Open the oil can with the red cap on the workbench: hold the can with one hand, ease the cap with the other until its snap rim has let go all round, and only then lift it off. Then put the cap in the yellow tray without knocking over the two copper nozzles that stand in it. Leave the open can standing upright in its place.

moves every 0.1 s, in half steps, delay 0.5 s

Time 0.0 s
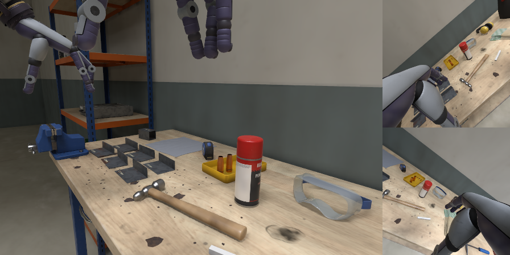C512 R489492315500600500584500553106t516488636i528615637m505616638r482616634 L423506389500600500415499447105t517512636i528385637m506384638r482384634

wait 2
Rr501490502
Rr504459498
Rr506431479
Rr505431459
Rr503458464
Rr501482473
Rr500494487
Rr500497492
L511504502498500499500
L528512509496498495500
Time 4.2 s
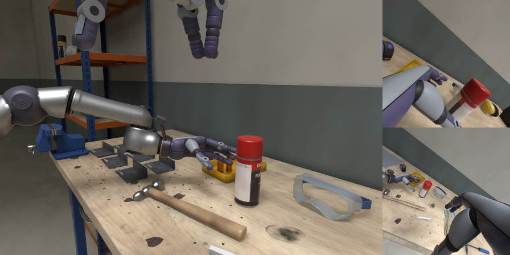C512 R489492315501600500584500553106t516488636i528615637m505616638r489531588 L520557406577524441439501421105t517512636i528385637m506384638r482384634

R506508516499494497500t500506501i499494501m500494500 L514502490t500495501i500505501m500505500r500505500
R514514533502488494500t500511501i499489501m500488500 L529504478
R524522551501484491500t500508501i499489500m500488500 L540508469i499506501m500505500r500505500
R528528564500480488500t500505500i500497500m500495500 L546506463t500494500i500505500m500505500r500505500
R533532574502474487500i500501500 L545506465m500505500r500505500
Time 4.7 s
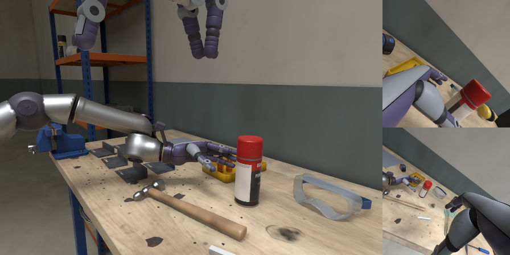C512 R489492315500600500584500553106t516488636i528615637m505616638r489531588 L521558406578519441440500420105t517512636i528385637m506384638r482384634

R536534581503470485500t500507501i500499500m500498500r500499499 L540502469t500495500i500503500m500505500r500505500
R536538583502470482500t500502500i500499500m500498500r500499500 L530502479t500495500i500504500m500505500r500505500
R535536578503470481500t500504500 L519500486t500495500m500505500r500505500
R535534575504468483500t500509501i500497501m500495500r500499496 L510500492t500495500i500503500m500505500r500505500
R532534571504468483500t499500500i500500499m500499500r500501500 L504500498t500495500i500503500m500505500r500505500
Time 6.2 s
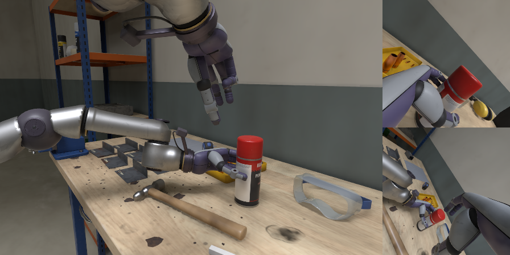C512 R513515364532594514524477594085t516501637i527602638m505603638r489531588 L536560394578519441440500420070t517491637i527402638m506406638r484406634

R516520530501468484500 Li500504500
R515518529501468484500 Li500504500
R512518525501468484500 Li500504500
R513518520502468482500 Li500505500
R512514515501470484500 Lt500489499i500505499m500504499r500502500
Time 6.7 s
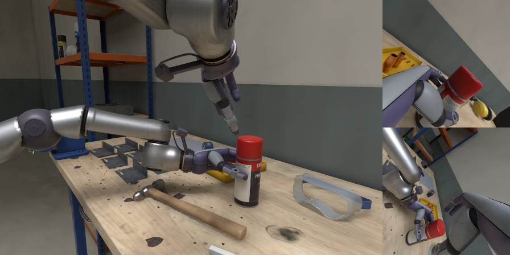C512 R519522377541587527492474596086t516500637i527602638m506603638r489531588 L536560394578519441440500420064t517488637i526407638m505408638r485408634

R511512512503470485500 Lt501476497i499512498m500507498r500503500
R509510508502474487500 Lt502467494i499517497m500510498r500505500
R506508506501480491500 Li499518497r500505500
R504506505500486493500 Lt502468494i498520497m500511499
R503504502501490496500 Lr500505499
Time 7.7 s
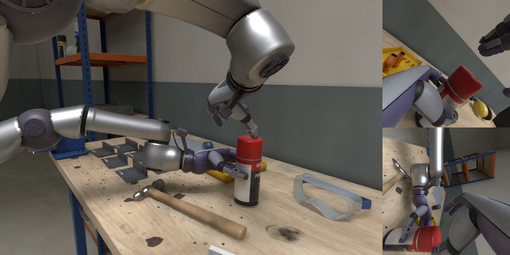C512 R526530387543575550440482578086t516500637i527602638m505603638r489531588 L536560394578519441440500420057t517485637i526412638m505411637r485410634

R508512505t500505500i499494500m500495500
R518526509i499494500
R525538514t500505500i499494500m500495500
R530542517t500505500i499494500m500495500
R527538517i499494500m500495500
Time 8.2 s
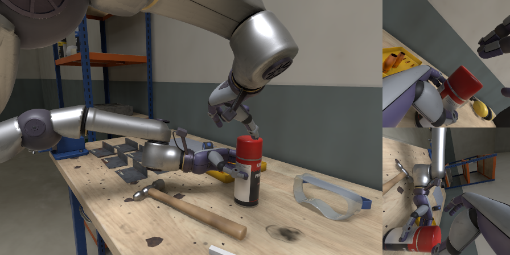C512 R526530387542575551438482577085t516501637i527602638m506602638r489531588 L536560394578519441440500420057t517485637i526412638m506411638r485410633

R522532517501500498500t500504500i499495500m500495500
R517524511t500504500i500495500m500495500
R512518508t500504500i500495500m500495500
R504508505t500504500i500495500m500500499
Rt500506500i500497500m500497499
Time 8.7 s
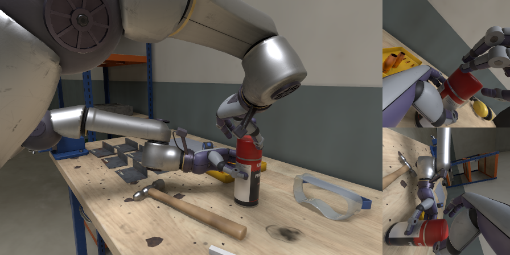C512 R533540391542575551438482577068t517508637i526592638m505594638r489531588 L536560394578519441440500420057t517485637i526412638m506411638r485410633

R502502501t501518498i499492499m500491498r500499496
Rt502530495i499485498m500484497r500498495
Rt503532494i499483497m500483496
Rt503533494i499482497m500482496r500499495
Rr500499495
Rr500499495
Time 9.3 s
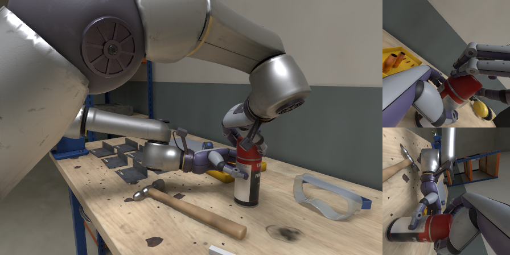C512 R535543393543575551438482577062t516511637i526588638m506592638r489531588 L536560394578519441440500420057t517485637i526412638m505411638r485410633

Rr500499495
Rr500499495
Rr500499495
Rr500500495 L500502500
R502498501
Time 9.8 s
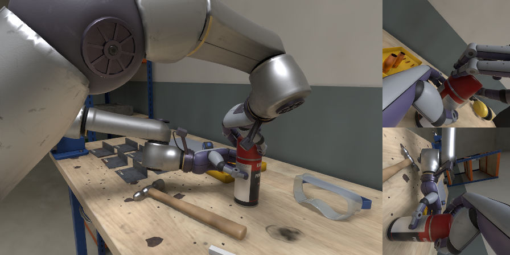C512 R535543393543575551438483577059t516513637i526587638m506590638r489528579 L536560394578519441439500420057t517485637i526412638m506411638r485410633

R502496501 L500504500
R500494500
R500494500 L500506500
R500492500 Lt500468493
R499490502
R499488502
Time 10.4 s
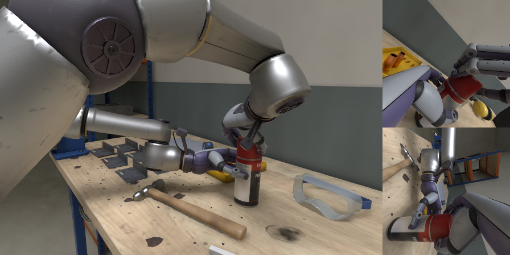C512 R535543393543575551438483577059t517513637i526587638m505590638r489528571 L536560394578519441439500420057t518485637i526412638m505411638r485410633

R500488500
R501496498 L500506500
R500498500
R500498500
hold
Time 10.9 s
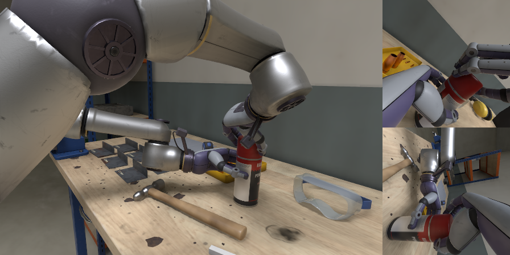C512 R535541393543574551438483577059t518512637i526586638m505589638r489528571 L536560394578519441439500420057t517485637i526412638m506411638r485410633

R500500500t500534493r500500499
hold
hold
R500486500 L500502500t499483498i499510499m500505499r500502500
R499470502 L500500500t501500500i500501500m500501500r500501500
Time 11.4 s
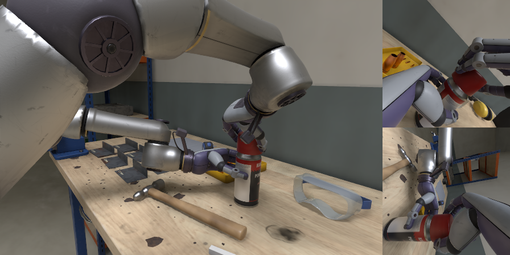C512 R535540393543574551438483577059t518512637i526586638m506589638r489528571 L536560394578519441440501420057t517485637i526412638m505411638r485410633

R500456507500502500500 Lt500501500i500499500m500499500r500499500
R502452518500506500500 Lt500501500i500498500m500498500r500498500
R503468543500512500500 L497500501t500501500i500498500m500497500r500497500
R506490561500518500500 L496500502t500502500i500497500m500497500r500497500
R506510568500520500500 L491500506t500508500i501491500m500492500r499492500
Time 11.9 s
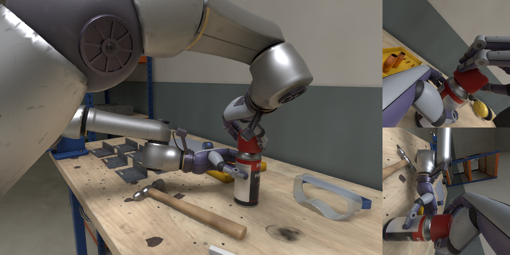C512 R535538393542575551438482577059t517512637i526586638m505589638r489528570 L536560394578519441440500420058t517486637i526412638m505411638r485410633

R507522567500520500500 L483498511t499512500i501487500m500488500r499487500
R506532568500520500500 L471498522t499516500i501487500m500484500r499487500
R507534567501520498500 L459498530t499512500i501490500m500488500r499490500
R507536562501518498500 L444496538i501494500m500494500r499494500
R507538562501518498500 L432494542r500497500
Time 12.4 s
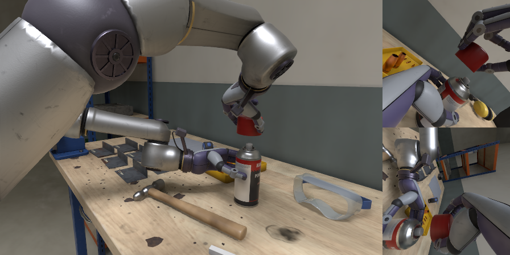C512 R536531403547575547446483582059t517512637i526586638m506589638r489528570 L535560394578519441440500420065t517489637i526408638m506407638r484406633

R507538562501518498500 L419490550
R506536561501518498500 L413484553
R506540561498518499500 L408482552
R507540562498518499500 L408480550
R508540560501520498500 L409478548
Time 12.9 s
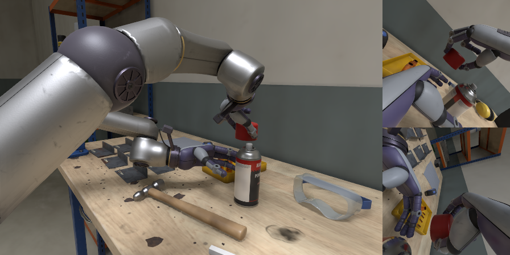C512 R539541422555575536463483591059t517512637i526586638m505589638r489528570 L522559404579519441440500420099t516507637i528391638m505390638r483390634

R507538559502518497500 L407476547
R507534552505516496500 L407474547
R508526539506512494500 L414476544
R506518528506508494500 L423480538
R503512521505506496500 L436484532
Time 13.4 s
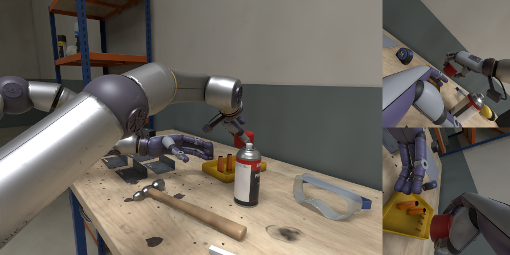C512 R541551438560575526479483596059t517512637i526586638m505589638r489528570 L498553418579519441440500420100t516507637i528391638m506390638r483390634

R502506511 L453486524
R499502504501500498500 L465490520
L483494508
L493498503
hold
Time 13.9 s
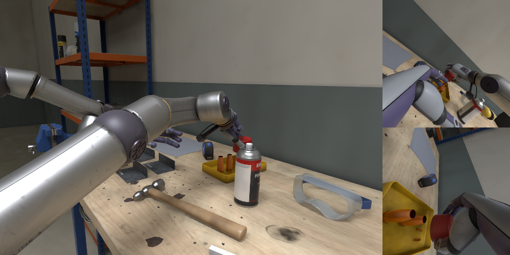C512 R542557447565573523488480597059t517512637i526586638m506589638r489528570 L477548428579519441440500420100t516507637i528391638m505390638r483390634

hold
R503514502
R505528503
R505538503499500502500
R503538499496500502500
R502540501496500502500
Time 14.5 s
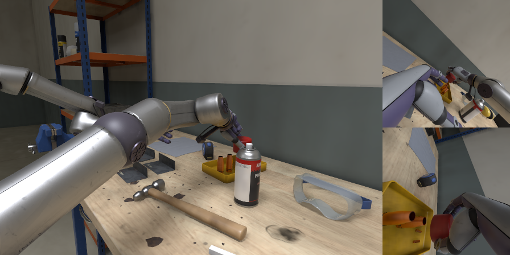C512 R542558448566572523488479597059t517512637i526586638m505589638r489528570 L471546432578519441440500420100t516507637i528391638m505390638r483390634

R502536501
R500532500496500502500
R500524500
R499522502499500502500
R500518500
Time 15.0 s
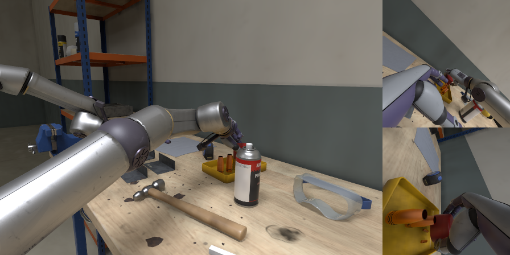C512 R543565449565573522488480597059t517512637i526586638m505589638r489528570 L471546432578519441440500420100t516507637i528391638m506390638r483390634

R500512500
R501510498499500502500
hold
R500510500
hold
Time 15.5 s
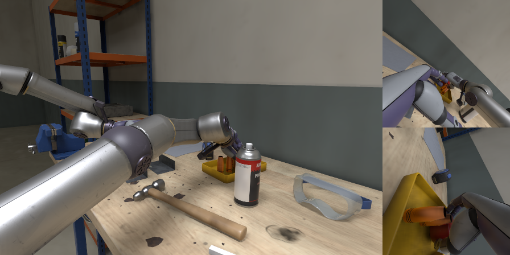C512 R543573449564574521489482598059t517512637i526586638m505589638r489528570 L471546432578519441440500420100t516507637i528391638m505390638r483390634

hold
R500500500500500500500
hold
Rt504534493
hold
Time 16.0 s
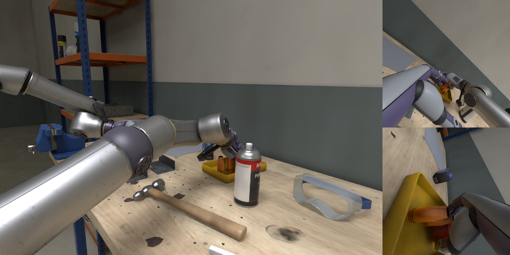C512 R543574449564574521489482598059t515513637i526586638m506589638r489528570 L471546431578519441440500420100t516507637i528391638m505390638r483390634

R500502500t503529495i499486498m500486497
Rt501512499i500494499m500494499
Rt499500500i500501500m500501500
Rt500499500i500501500m500501500
Rt500499500i500502500m500502500
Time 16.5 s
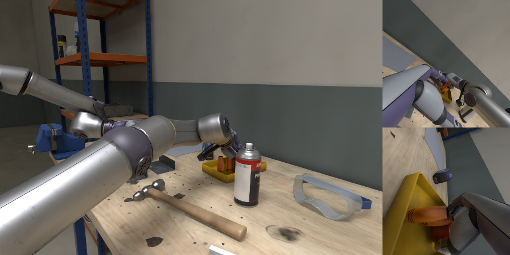C512 R543574449564574521489482598059t515513637i526586638m506589638r489528570 L471546432578519441440500420100t516507637i528391638m505390638r483390634

Rt500498500i500502500m500502500
Rt500496500i500505500m500505500r500500501
Rt501492500i501509500m500508500r500501509
Rt501495500m500506500r500501512
Rt501498500m500502500r500501512
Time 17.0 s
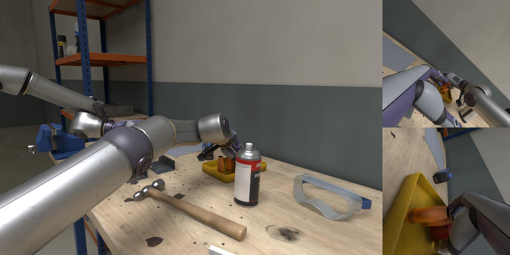C512 R543574449564574521489482598063t515510637i526588638m506591638r489528570 L471546432578519441440500420100t516507637i528391638m505390638r483390634

Rr500502509
R500492500r500502506
R499484497
R494468494r500501502
R492450490
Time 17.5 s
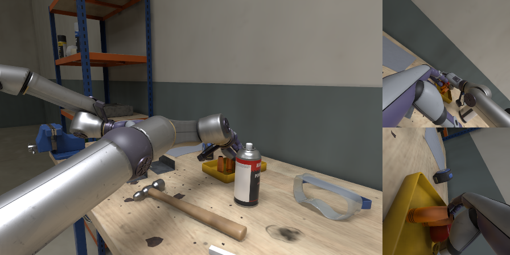C512 R543574449564574521489482598077t516504637i527597638m506599638r489528578 L471546432578519441440500420100t516507637i528391638m505390638r483390634

R487436480
R480434468497500501500
R475436458
R468446450500502500500
R467458452
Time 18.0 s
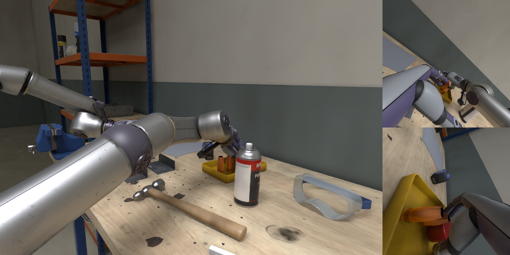C512 R543570448564574521489482598077t516504637i527598638m505598638r489531587 L471546432578519441440500420100t516507637i528391638m506390638r483390634

R468472458
R478486469
R482490476
R490496486
hold
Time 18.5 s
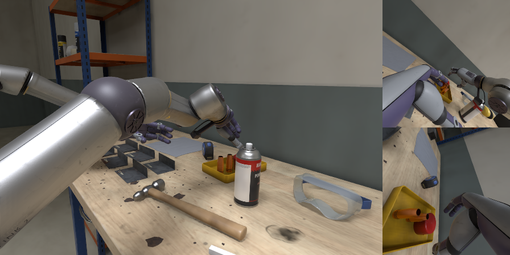C512 R537553440564574520489483598077t516504637i527598638m505598638r489531588 L471546432578519441439500420100t516507637i528391638m506390638r483390634

R500502500
hold
hold
hold
hold
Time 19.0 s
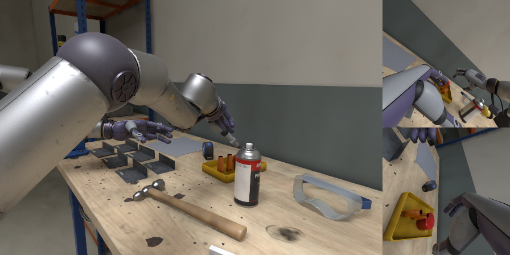C512 R530548432564575520489483598077t516504637i527598638m506598638r489531588 L471546431578519441440500420100t516507637i528391638m506390638r483390634

hold
hold
hold
hold
hold
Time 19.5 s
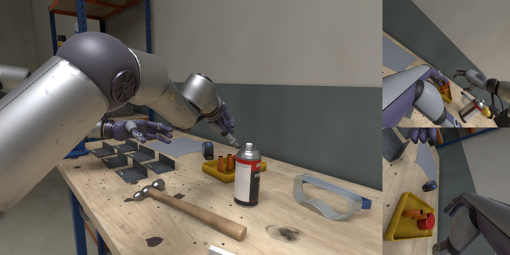C512 R530549432563575520489483598077t516504637i527598638m506598638r489531588 L471546432578519441440500420100t516507637i528391638m505390638r483390634

hold
hold
